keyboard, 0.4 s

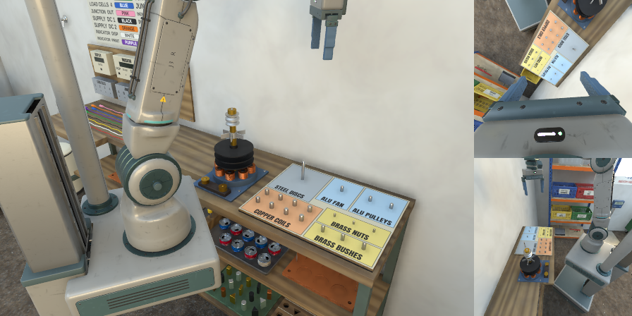R 199 179 844, -2 100 1, -4 -1 100, 110. Base. Camera 668, -2 49 87, 100 4 0

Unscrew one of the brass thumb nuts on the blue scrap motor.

> a63 r7 w83 e3
